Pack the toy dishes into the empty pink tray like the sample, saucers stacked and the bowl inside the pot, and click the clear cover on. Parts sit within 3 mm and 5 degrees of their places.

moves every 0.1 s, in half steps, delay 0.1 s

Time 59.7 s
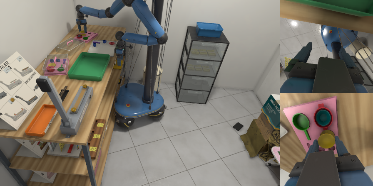C540 R357709742500600500406500534057e434648722 L468712601500600500509500600094e548650593

hold
R499498498
hold
hold
R500514500
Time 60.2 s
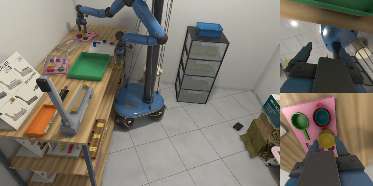C540 R356709742500600500406500533057e434649722 L469712601500600500509500600094e548650593

R500526500
R500528500
R500524500
R500520500
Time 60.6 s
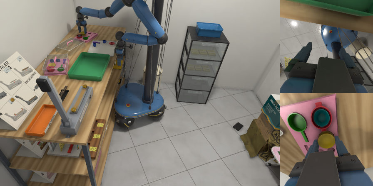C540 R356714742500600500406500533057e433648722 L469712601500600500509500600094e548650593

R500516500500500500510
R500508500500500500507
hold
hold
